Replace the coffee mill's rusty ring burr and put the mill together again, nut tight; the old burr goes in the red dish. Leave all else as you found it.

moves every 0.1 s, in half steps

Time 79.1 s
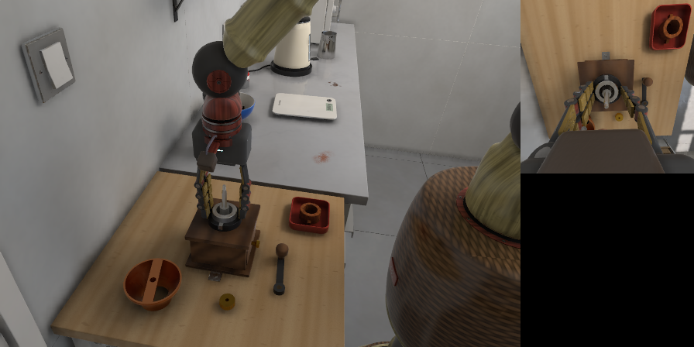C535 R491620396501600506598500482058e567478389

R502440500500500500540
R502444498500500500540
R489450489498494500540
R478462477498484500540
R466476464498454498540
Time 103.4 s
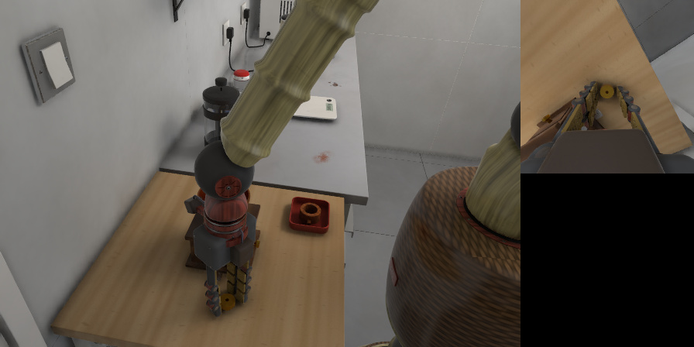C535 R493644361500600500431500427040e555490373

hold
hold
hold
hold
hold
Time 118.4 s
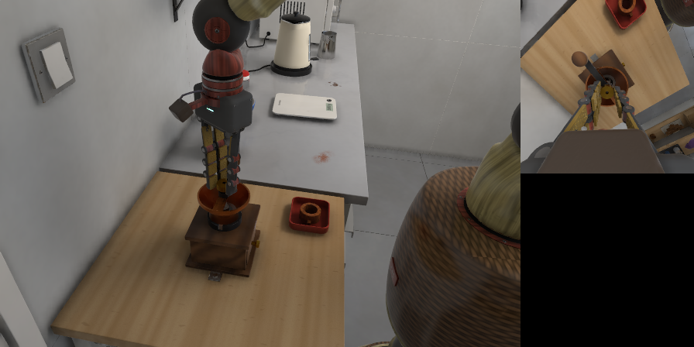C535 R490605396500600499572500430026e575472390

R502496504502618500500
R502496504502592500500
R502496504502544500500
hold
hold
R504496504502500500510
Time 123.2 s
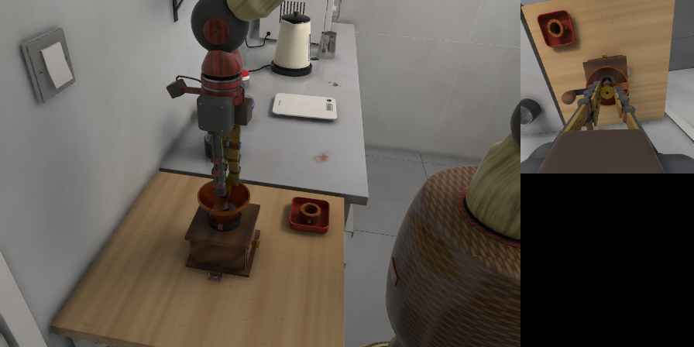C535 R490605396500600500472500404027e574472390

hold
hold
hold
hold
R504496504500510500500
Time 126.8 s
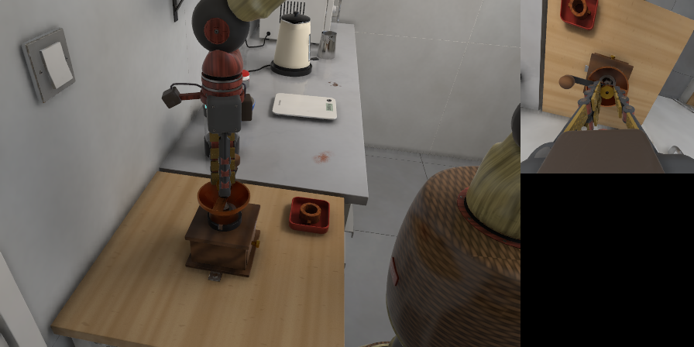C535 R490605396500600499515499401026e574472390

R504498504502500500508
hold
R502498504500498500500
hold
hold
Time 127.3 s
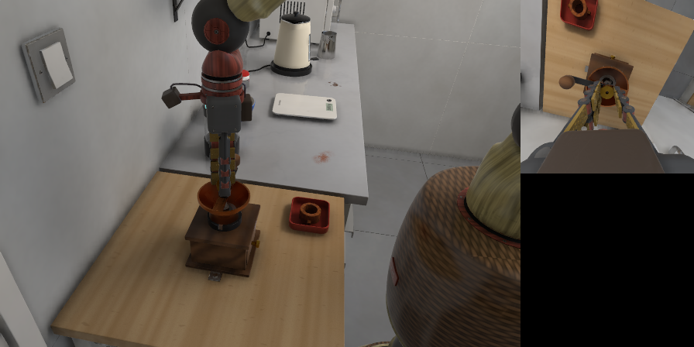C535 R490605396500600500515500401026e574472390

hold
hold
R504496500500490500500
R504496500500450500500
R504496500500406500500
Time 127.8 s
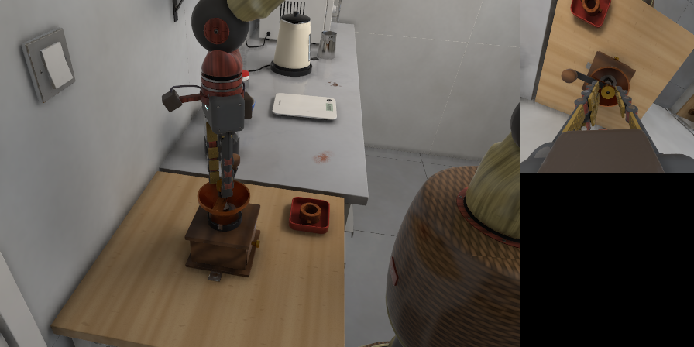C535 R490605396500600500531500405034e574472390

R504498500500384500500
R502496502498382500500
R502496502498382500500
R502496502500382500500
R504498502500380500500
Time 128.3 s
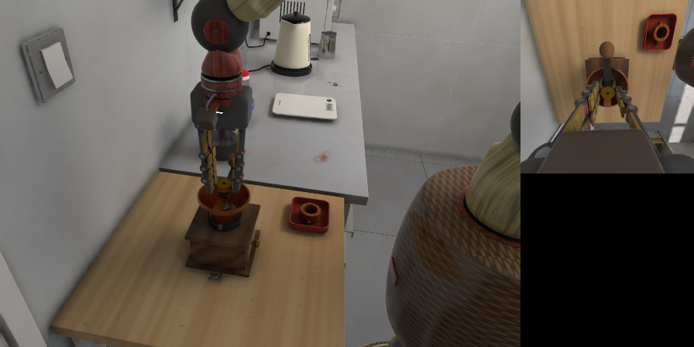C535 R490605396500600500599500485034e574472390

R504498502498380500500
R504496502498382500500
R502496502500382500500
R502496502500382500500
R502498502498382500500
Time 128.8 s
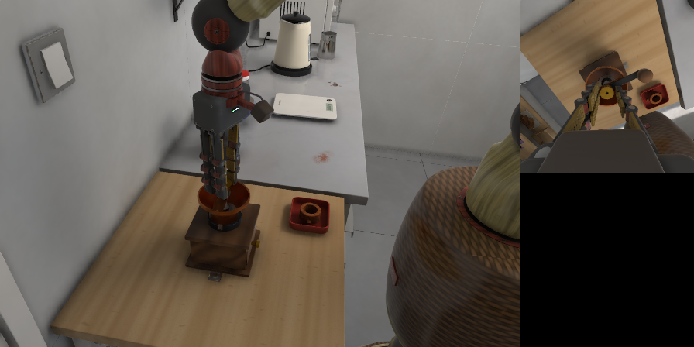C535 R490605396500600500557500582034e574472390

R502498502498382500500
R502496502500380500500
R502496500500380500500
R504496500500382500500
R504496502498382500500
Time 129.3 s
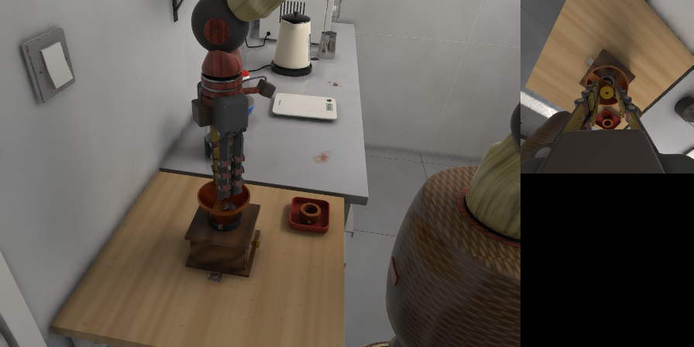C535 R490605396500600500450500587034e574472390

R502496502498382500500
R502498502500382502500
R502498502500380502500
R504496502500380500500
R504496502500382500500
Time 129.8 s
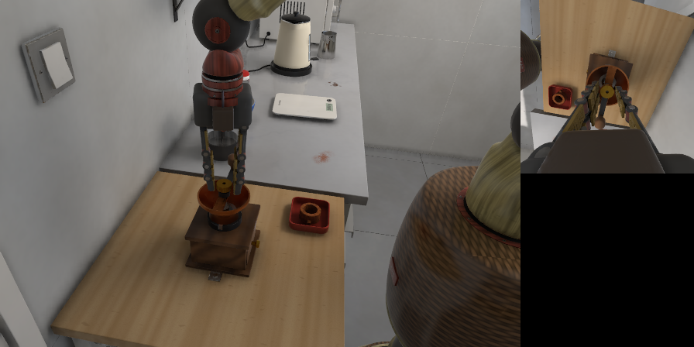C535 R490605396500600500400500492034e575472390

R502496500500382500500
R502498500498382500500
R502498502498382500500
R502496502500390500500
R502496502500430500500
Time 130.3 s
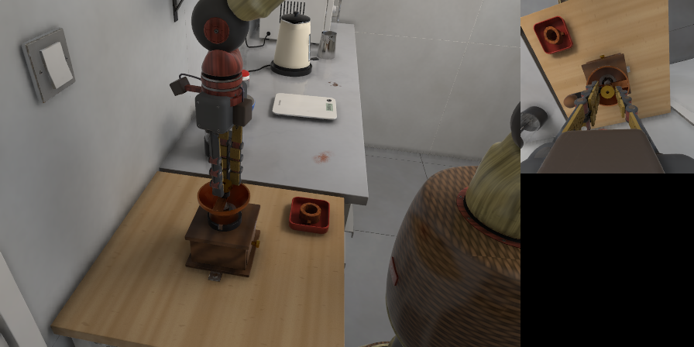C535 R490605396500600500467500405034e574472390

hold
Re490496503
hold
R504496502500500500500
R504496502500500500482
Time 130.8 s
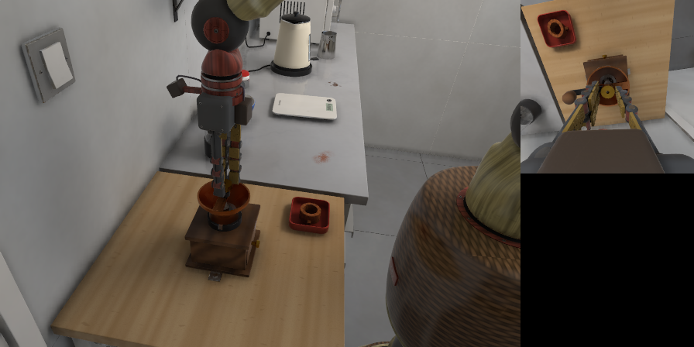C535 R490605396500600500472500404034e574472390

hold
hold
hold
hold
hold
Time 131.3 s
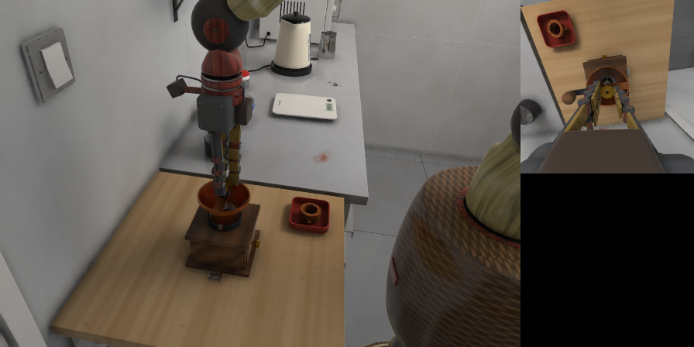C535 R490605396500600500471500404027e574472390

hold
hold
R504496502500508500500
R504496502500550500500
R504498502500594500500
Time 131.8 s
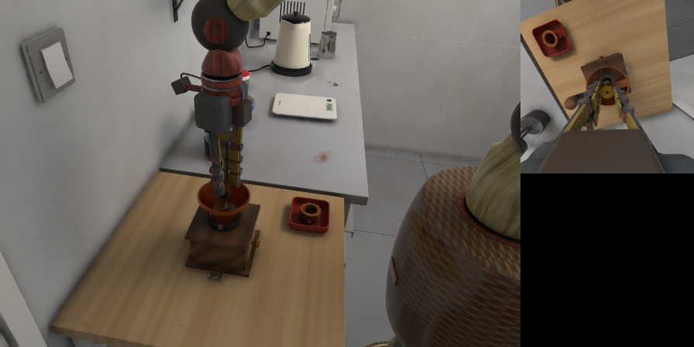C535 R490605396500600500448500415026e574472390

R504498502502614500500
R504498502502618500500
R502498502500620500500
R502498502500620500500
R502498502500618500500
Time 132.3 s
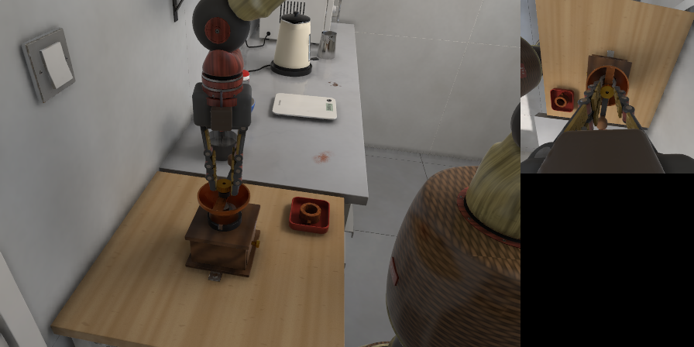C535 R490605396500600500400500509026e574472390

R502498502500618500500
R502498502500618500500
R502498502500620500500
R502498502500620500500
R502498502500618500500
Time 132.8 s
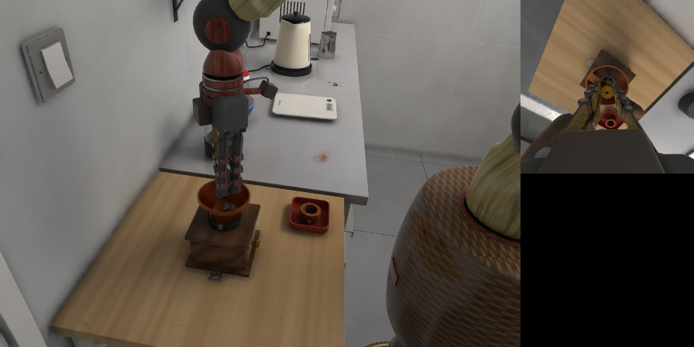C535 R491605396500600500465500594026e574472390

R502498502500618500500
R502498502502620500500
R502498504502620500500
R502498504500618500500
R502498504500618500500
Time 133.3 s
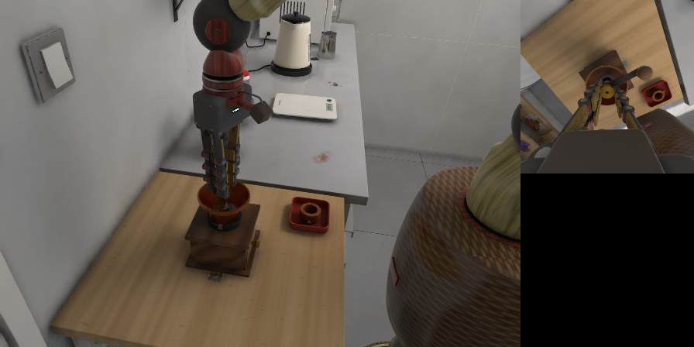C535 R491605396500600500561500579026e574472390

R502498504500618500500
R502498504502618500500
R502498504502620500500
R502498504500620500500
R502498504500618500500
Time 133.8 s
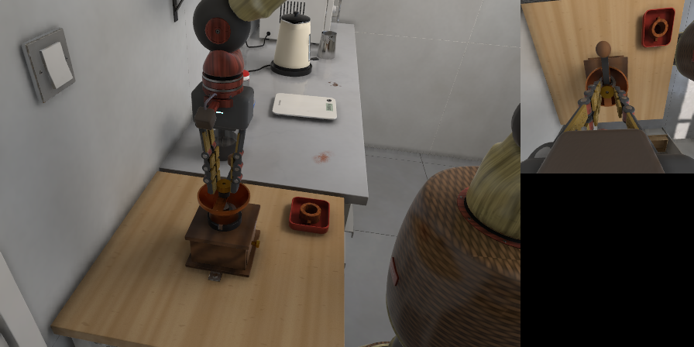C535 R490605396500600500598500479026e574472390

R502498504502618500500
R502498504502618498500
R502498504500618500500
R502498504500612500500
R502498504500570500500
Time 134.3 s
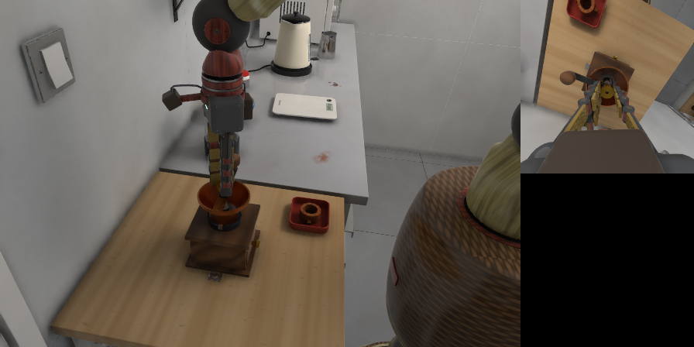C535 R490605396500600500526500403026e574472390

R504498504500524500500
hold
hold
R504498504500498500510
R504498504500498500508
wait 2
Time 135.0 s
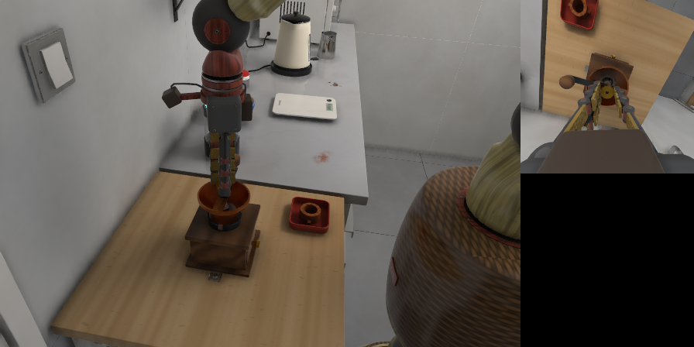C535 R490605396500600500515500401028e574472390

hold
R502496500
R502496498500476500500
R502496500500436500500
R502498502500408500500
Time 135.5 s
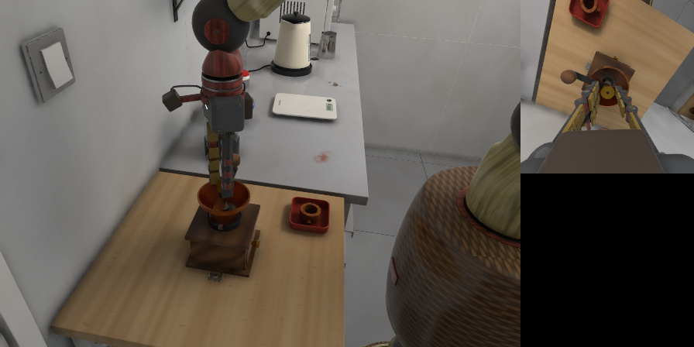C535 R490605396500600500537500407034e574472390

R502498502500398500500
R504496502500398500500
R504496502500398500500
R502496502498398500500
R502498502498396500500
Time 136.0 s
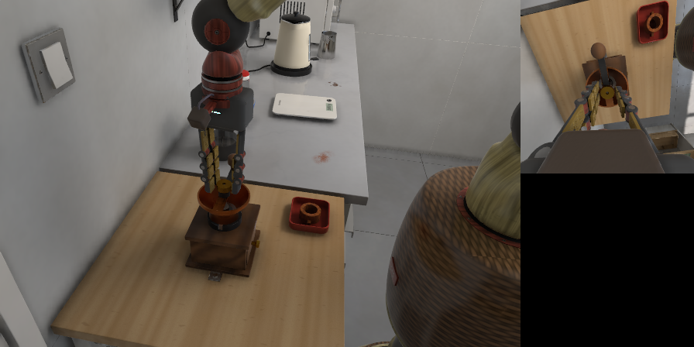C535 R490605396500600500595500468034e574472390

R502498502498396500500
R504496502500398500500
R502496502500398502500
R502496500500398500500
R504498502500398500500
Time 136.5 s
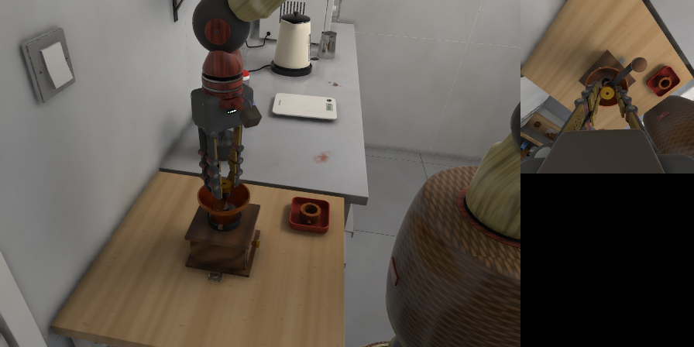C535 R490605396500600500573500568034e574472390

R502498502498398500500
R504496502498420500500
R502496502500462500500
hold
R502498500500500500500
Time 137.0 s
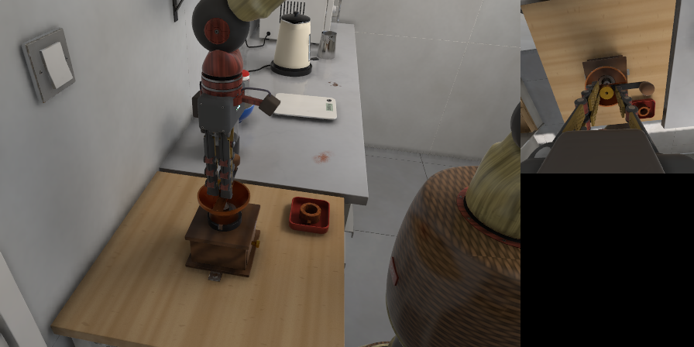C535 R490605396500600500526500597034e574472390

hold
R504496502500500500482
hold
hold
hold
hold
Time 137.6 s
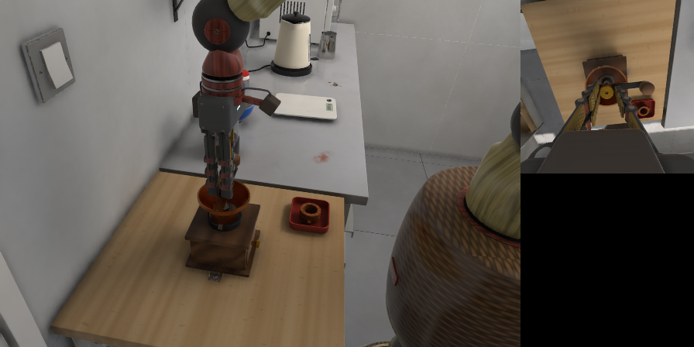C535 R490605396500600500526500597030e574472390

hold
hold
hold
hold
hold
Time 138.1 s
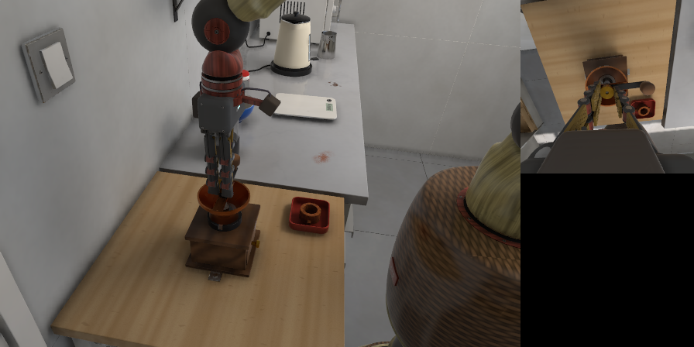C535 R490605396500600500526500597026e574472390

R502498502500524500500
R502498502500566500500
R502498502500594500500
R502498502500602500500
R502498502502604500500
